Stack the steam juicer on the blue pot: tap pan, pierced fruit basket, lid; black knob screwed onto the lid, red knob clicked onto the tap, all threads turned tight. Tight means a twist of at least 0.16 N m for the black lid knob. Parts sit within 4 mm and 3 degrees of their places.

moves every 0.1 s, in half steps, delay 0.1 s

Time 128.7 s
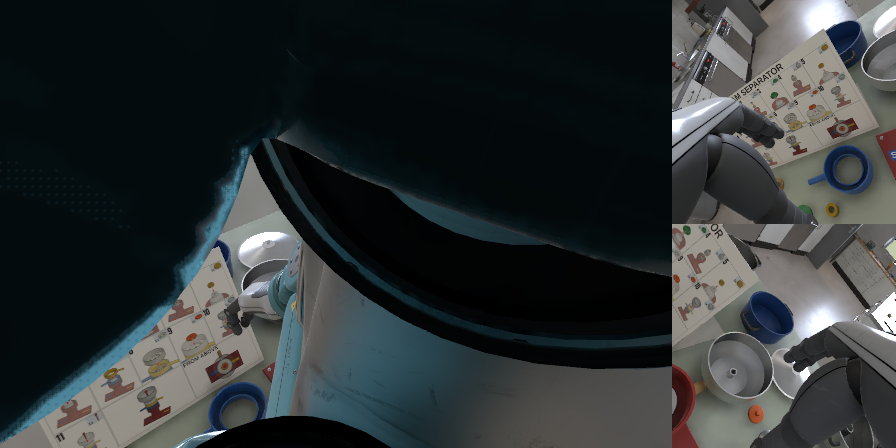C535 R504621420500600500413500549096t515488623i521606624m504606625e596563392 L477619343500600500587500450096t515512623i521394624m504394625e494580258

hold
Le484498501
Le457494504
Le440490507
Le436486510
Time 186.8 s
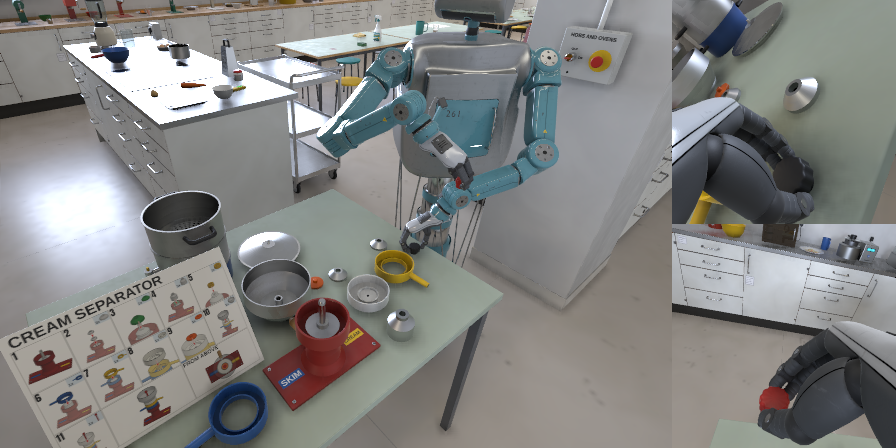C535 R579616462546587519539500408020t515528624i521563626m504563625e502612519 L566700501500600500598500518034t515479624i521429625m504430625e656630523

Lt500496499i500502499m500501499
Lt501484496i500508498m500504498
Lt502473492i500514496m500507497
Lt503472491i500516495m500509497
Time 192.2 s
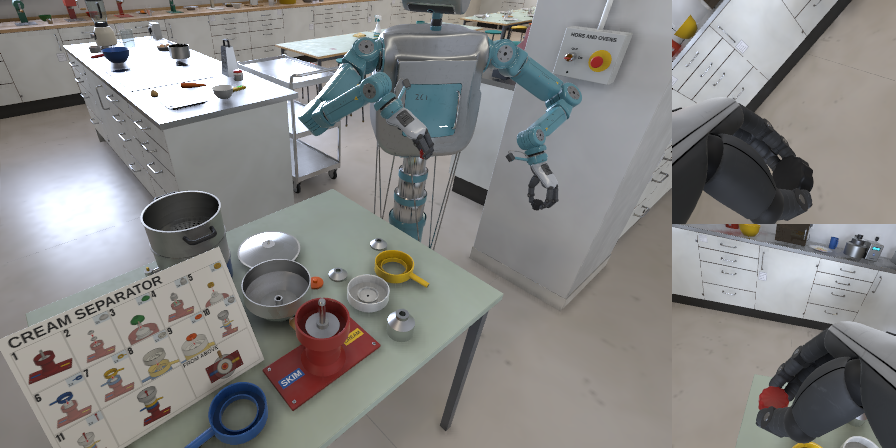C535 R562616508545587520541500409020t516528625i521563626m504563625e485612559 L675678538500600500449500586029t515476624i521431625m503432625e712612610

B436476506
B438477505
B441478504
Lt501473491m501510496 B446480504
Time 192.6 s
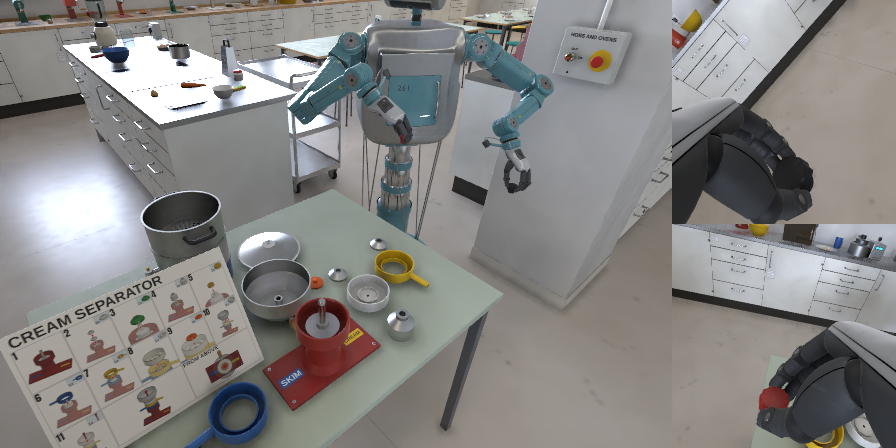C535 R552616535545587521543500409020t516528625i521563626m504563625e474612584 L664678567500600500448500585029t515476624i521431625m503432625e699612639

B451482504
B457484504
B464487503
B472490503
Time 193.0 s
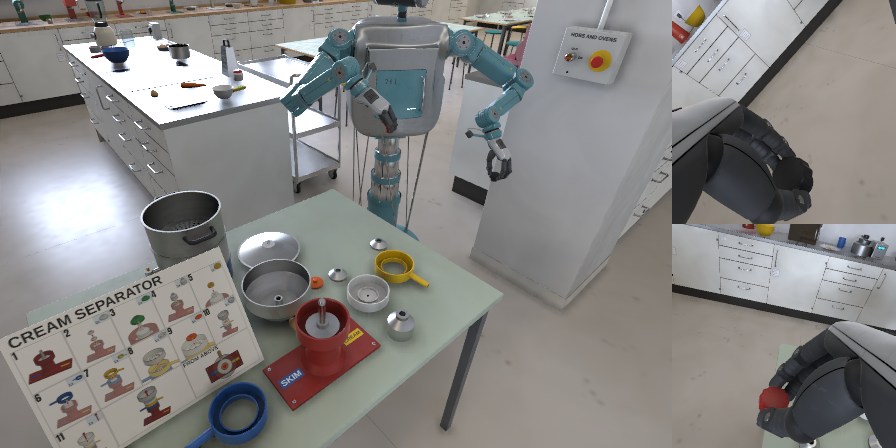C535 R544616554545587522544500410020t516528625i521563626m504563625e465612604 L655678588500600500447500585029t514476624i521432625m504432625e690612662

B481493502
B489496501
B496497501
B497493503
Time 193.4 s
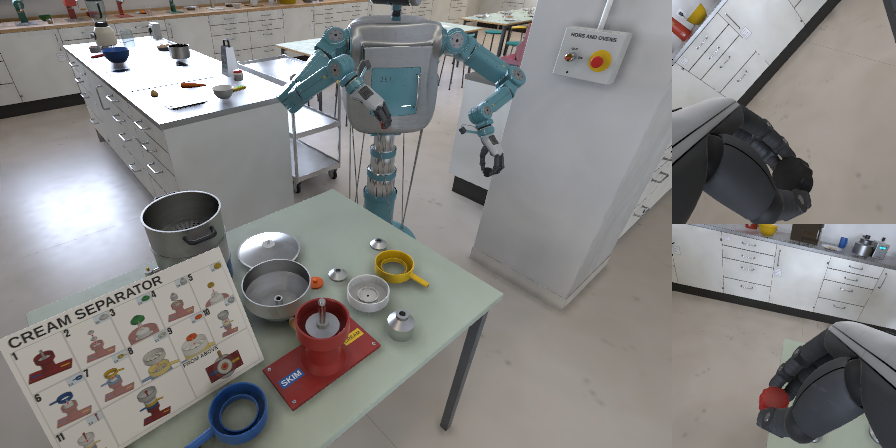C535 R541616561545587522544500410020t516528625i521563626m504563625e461612613 L652678596500600500447500584029t514476624i521432625m504432625e685612671

B494484507
B490474512
B486465516
B483458520
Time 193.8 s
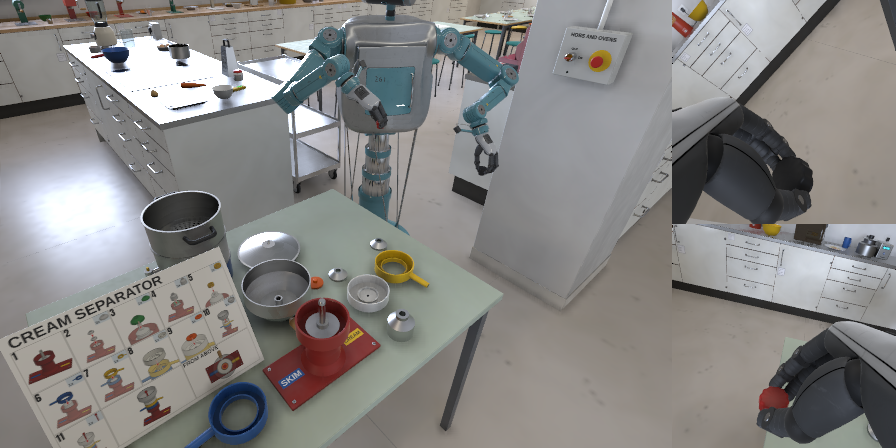C535 R536616563544587523546500411020t516528625i521563626m504563625e456612612 L646678600500600500444500583029t514476624i521432625m504432625e679612676

B481451523
B479446525
Rt500517495 B477441527
B476438529
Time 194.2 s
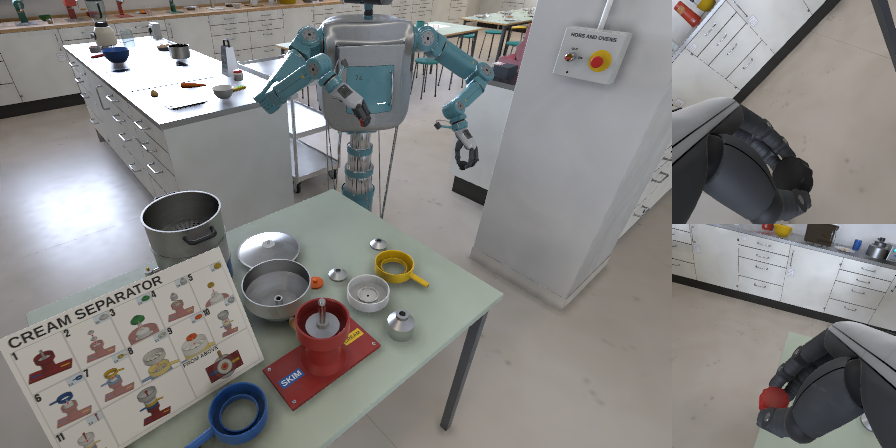C535 R522616567542587526553500415020t516528625i521563626m504563625e439612611 L629678612500600500439500579029t514476624i521432625m504432625e658612689

B476437530
B477437529
B477439528
Lt503473491 B478442528
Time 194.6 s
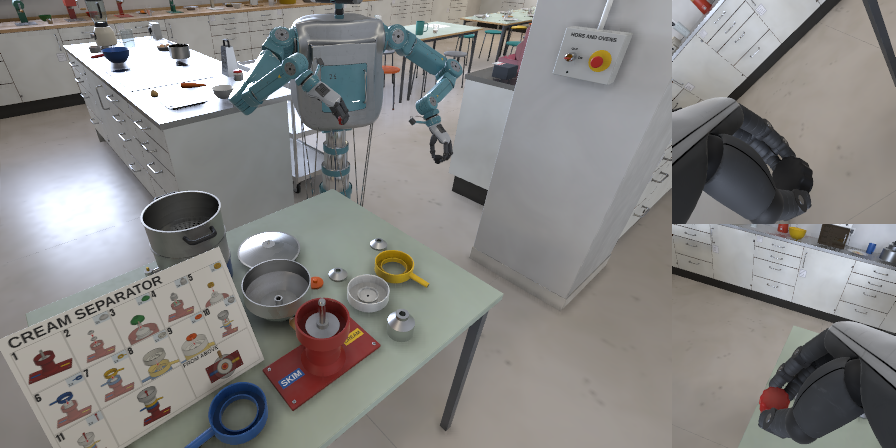C535 R504616572540587530560500420020t514528625i521563626m504563625e418612608 L606678626500600500432500573029t514476624i521432625m504432625e628612705

B479446526
B481451523
B484458519
Rt503517495 B487466516
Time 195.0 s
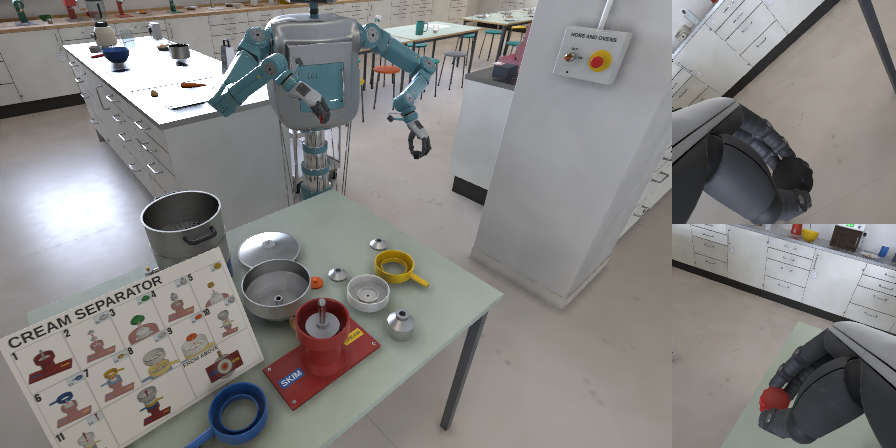C535 R488616574537587533566500425020t514528625i521563626m504563625e399612603 L587678636500600500426500568029t514476624i521431625m504432625e601612717

B490474512
B493483508
B497492504
B500497501
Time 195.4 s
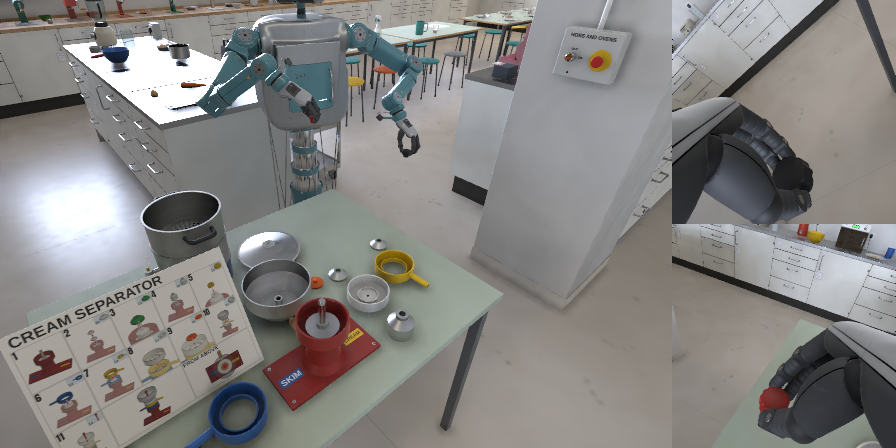C535 R481616575536587534568500427020t515528625i521563626m504563625e389612600 L577678640500600500424500565029t514476624i521431625m504432625e587612722

B503495500
B506488500
B508481500
B510476500
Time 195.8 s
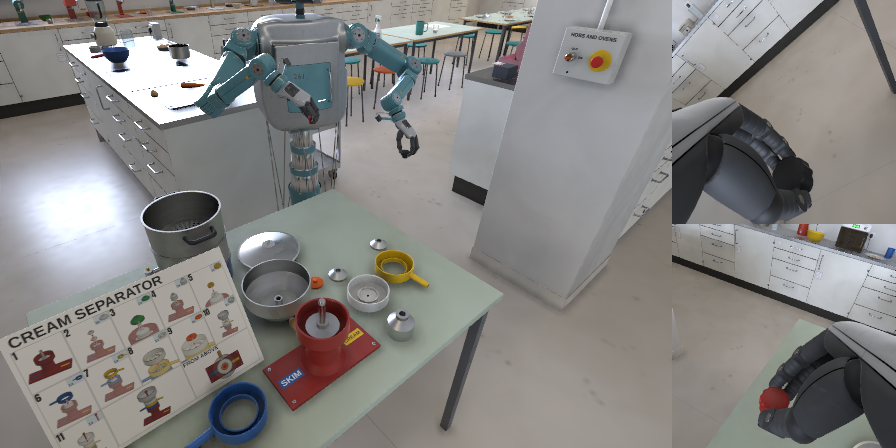C535 R479616572536587534568500427020t515528625i521563626m504563625e388612598 L576678637500600499424500565029t514476624i521431625m504432625e585612720

B513471500
B515466500
B517461500
B519457501
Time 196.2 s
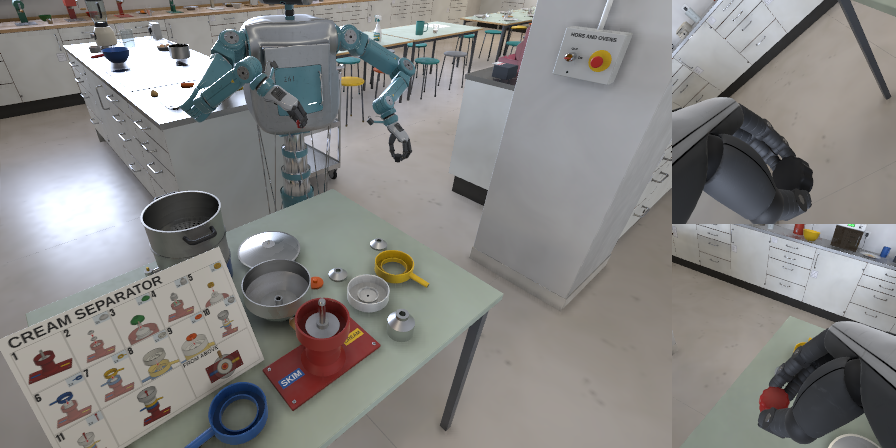C535 R468616559536587534568500427020t515528625i521563626m504563625e375612585 L564678625500600500424500565029t514476624i521431625m504432625e573612707

B521453501
B522449500
B524445500
B525442500
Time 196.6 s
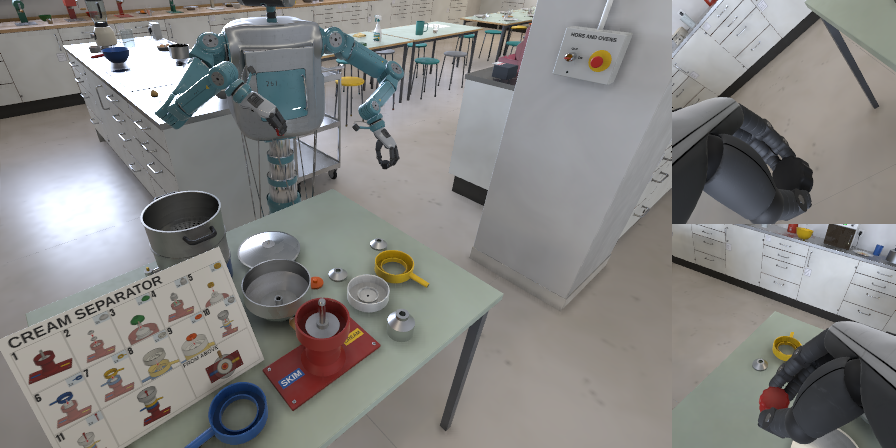C535 R454616544536587534568500427020t515528625i521563626m504563625e363612572 L550678610500600500424500565029t514476624i521431625m504432625e561612694

B526440501
B527438501
B529436500
B529434500
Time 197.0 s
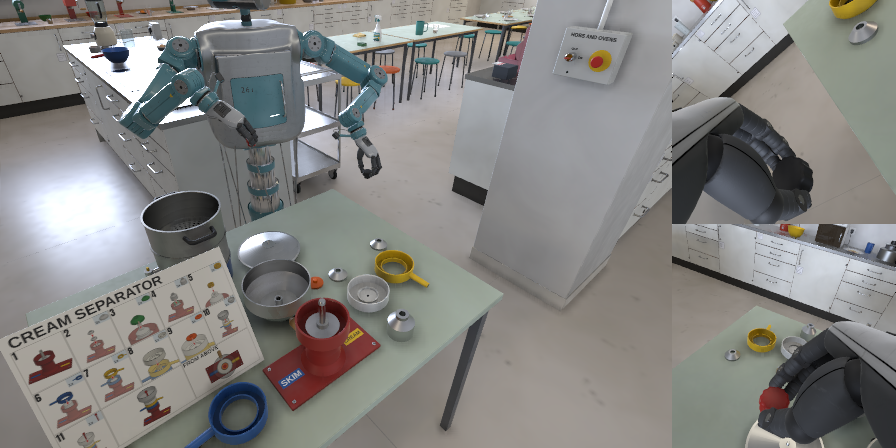C535 R434616523536587534569500427020t515528625i521563626m504563625e344612551 L530678589500600500424500565029t514476624i521431625m504432625e541612674

Lt504473492 B529434500
B529433501
B530433501
B529434500
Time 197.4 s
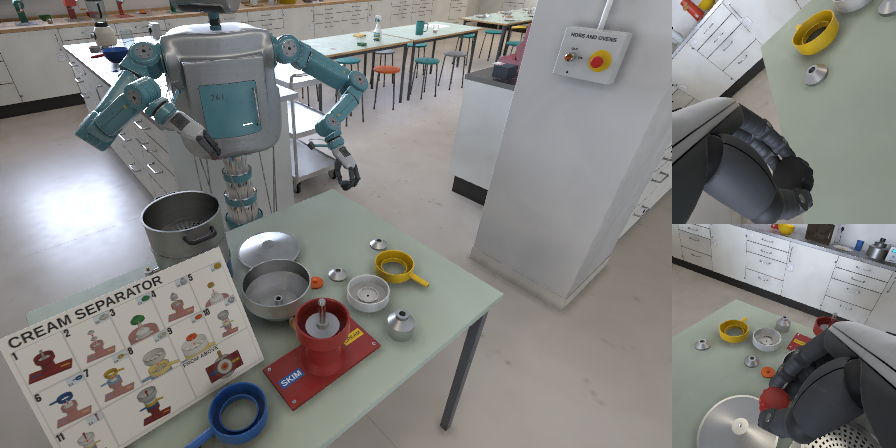C535 R412616500536587534569500427020t515528625i521563626m504563625e322612528 L508678565500600500424500565029t516476624i521431625m504433625e519612651

B529435500
B528437500
B527438501
B526441501
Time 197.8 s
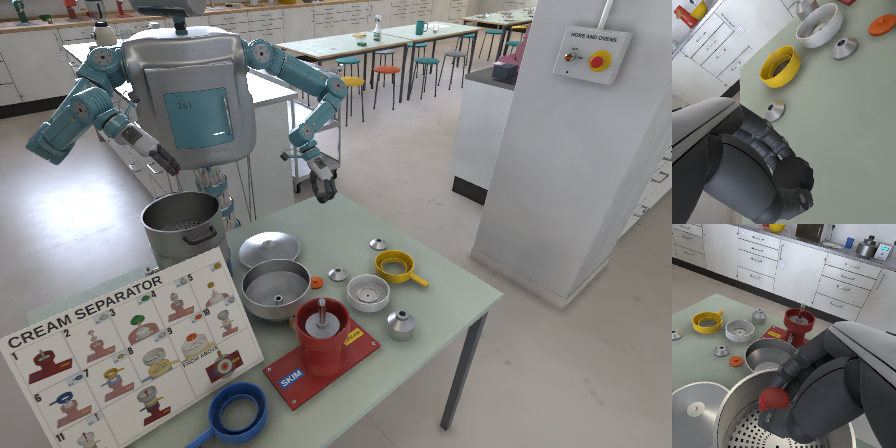C535 R391616477536587534569500427020t515528625i521563626m504563625e301612505 L487678542500600500424500565029t516476624i521431625m504433625e498612628

B525444500
B524447500
B522450500
Lt501473491 B520454501
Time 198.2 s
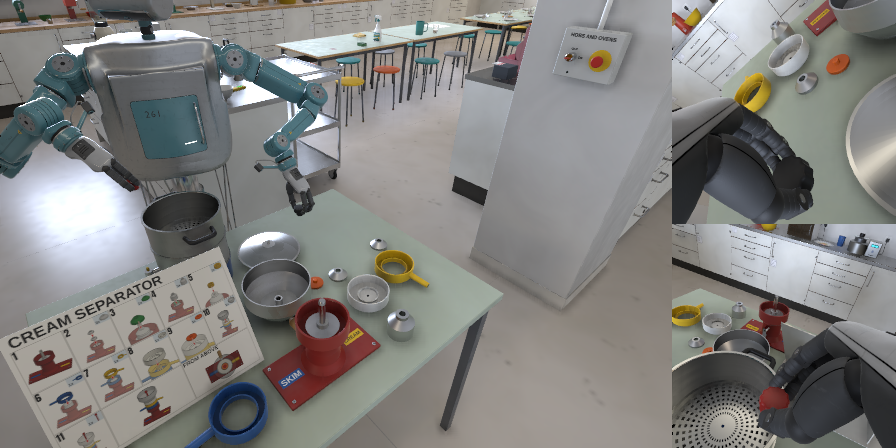C535 R373616457536587534569500428020t515528625i521563626m504563625e282612485 L469678523500600500424500565029t516476624i521431625m504433625e479612608

B518459500
B516463500
B514468500
B512473501
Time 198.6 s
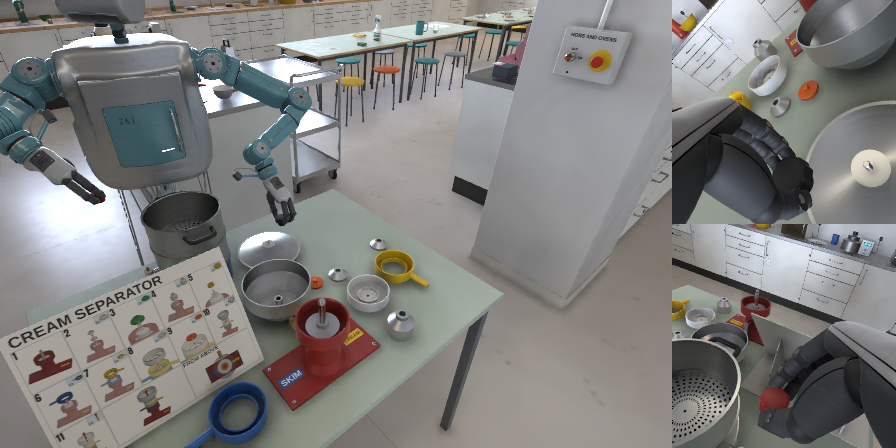C535 R360616443536587534569500428020t515528625i521563626m504563625e269612470 L455678509500600500424500565029t515476624i521431625m504432625e465612593

B510479500
B507484500
B504489500
hold
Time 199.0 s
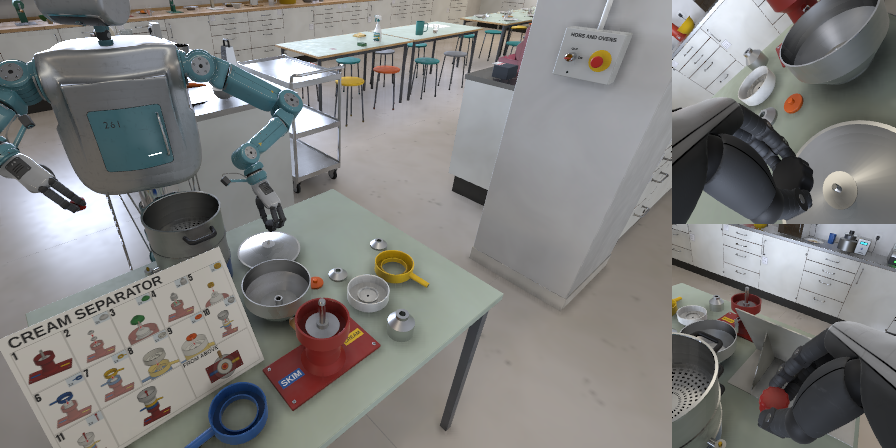C535 R353616436536587534569500428020t515528625i521563626m504563625e261612462 L449678502500600500424500565029t515476624i521431625m504432625e458612585

Rt504517495m501495498
hold
hold
hold
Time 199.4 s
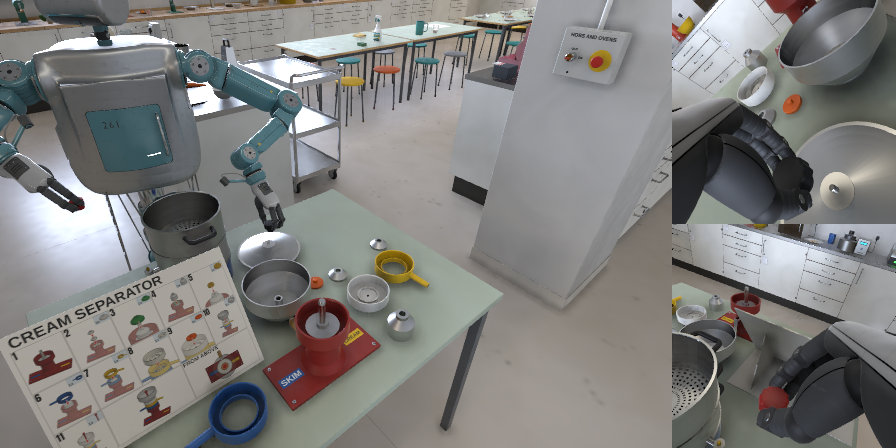C535 R353616436536587534569500428020t516528625i521563626m505563625e260612461 L449678502500600500424500565029t515476624i521431625m504432625e457612584

hold
hold
L498508499
L495518495
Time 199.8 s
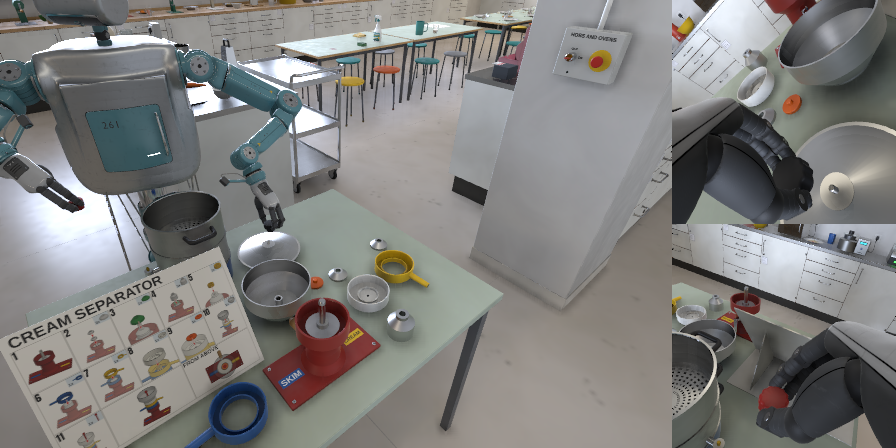C535 R353616436536587534569500428020t516528625i521563626m505563625e260612461 L449678502500600500424500565029t515476624i521431625m504432625e457612584

L490528493
Rt501517495m500496498 L490534493
L492532494
L495526497
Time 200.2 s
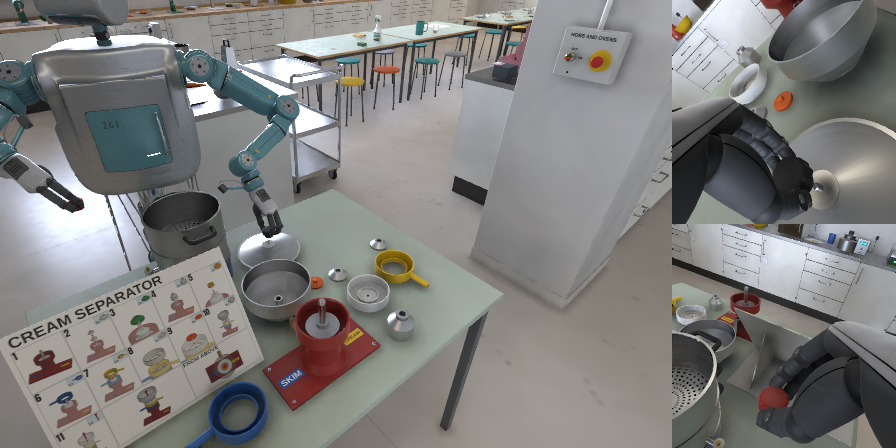C535 R353616436536587534569500428020t516528625i521563626m505563625e260612461 L446685500500600500424500564029t515476624i521431625m504432625e454617583

L498522499
L500522500
L500516500
L502512499
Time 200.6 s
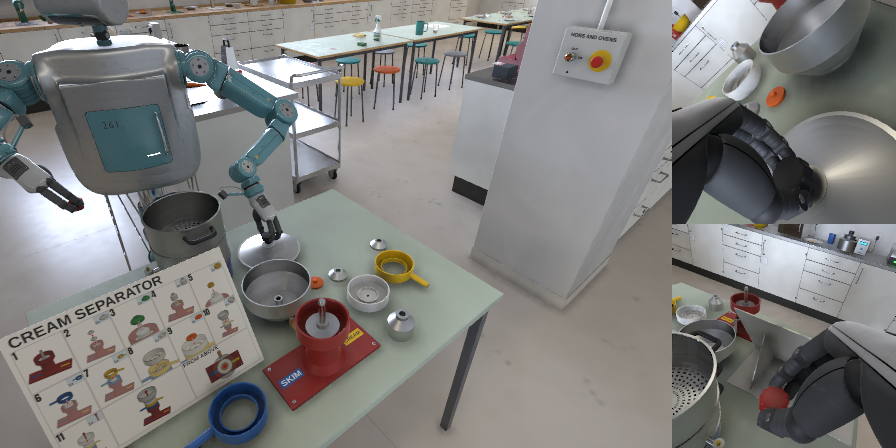C535 R353616436536587534569500428020t515528625i521563626m505563625e260612461 L446689500500600500424500565029t515476624i521431625m504432625e453619582

hold
L500502500
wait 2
L500502500500516500500
L500502500500536500500
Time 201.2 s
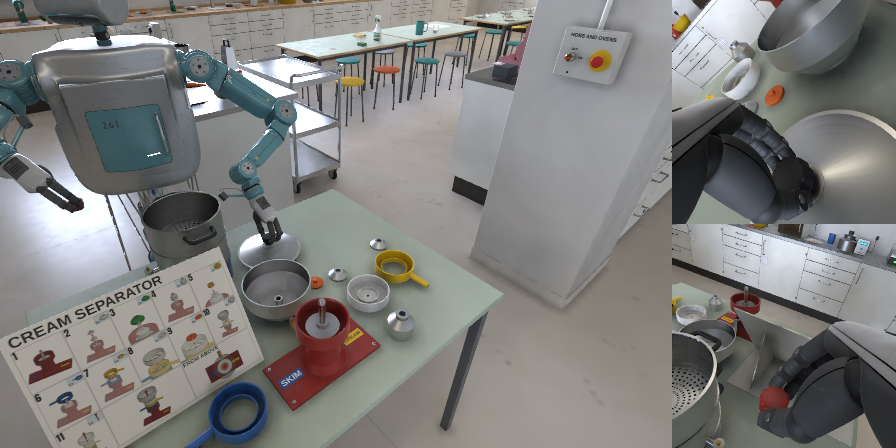C535 R353616436536587534569500428020t515528625i521563626m505563625e260612461 L446690500500600500424500565029t515476624i521432625m504433625e453620582

L500502500502562499500
L500504500502584499500
L498504501500594500500
L498504501501592502500
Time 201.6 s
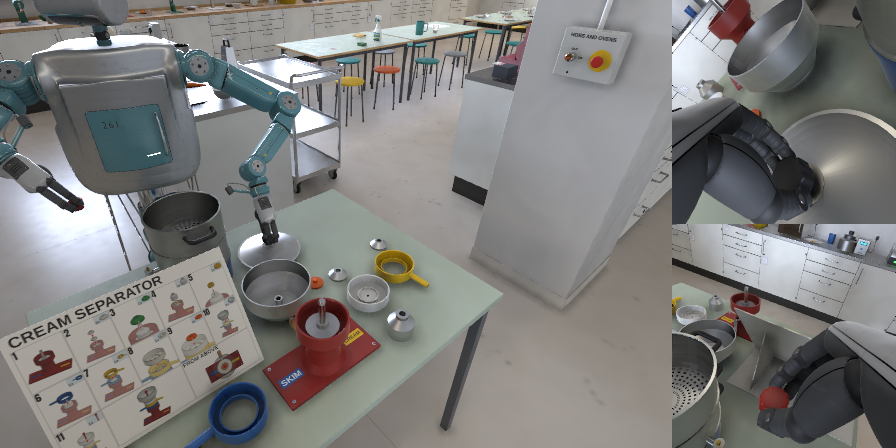C535 R353616436536587534569500428020t515528625i521563626m505563625e260612461 L446690500500600501456500590029t515476624i520432625m504433625e457612585

L500504500501576502500
L500502500498558501500
L500502500500548500500
L500504500500544500500
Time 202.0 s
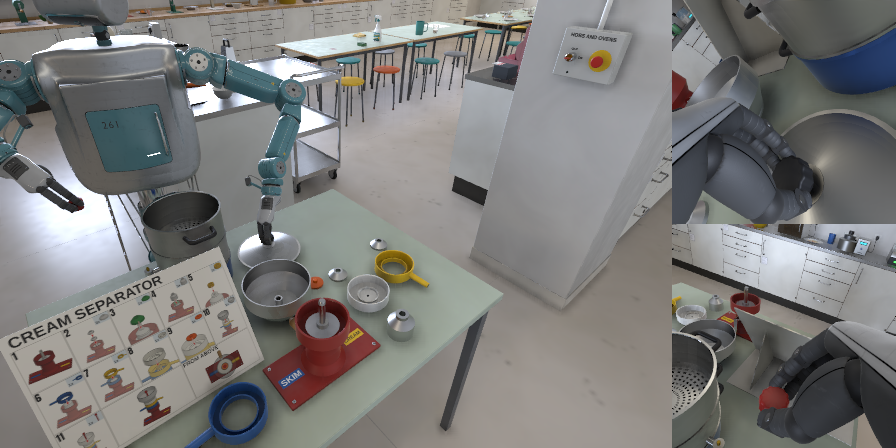C535 R353616436536587534569500428020t515528625i521563626m505563625e260612461 L446690500500600500509500600029t515476624i520432625m504433625e462602583

L500504500500542500500
L502502499500544500500e507488473
L502502499500544500500
L501502498500544500500
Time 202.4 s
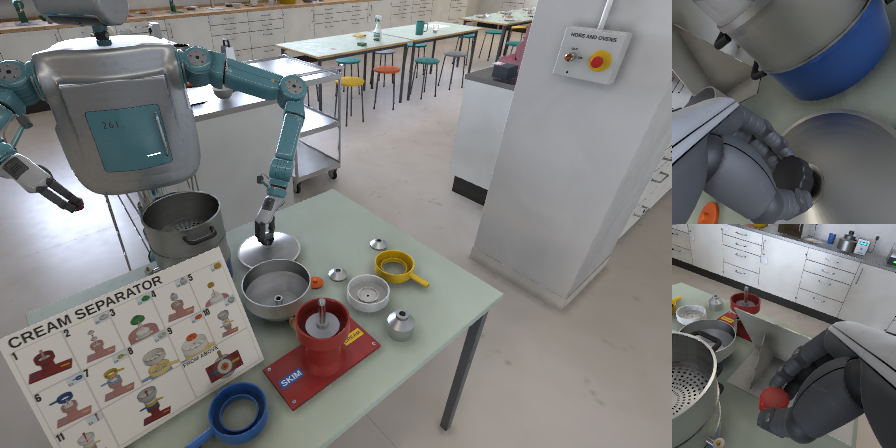C535 R353616436536587534569500428020t515528625i521563626m505563625e260612461 L446690500500600500539500592029t515476624i521432625m504433625e464598577

L500502500500546500500e491530490
L500504500500562500500
L498504501501582502500
L498502501501580502500
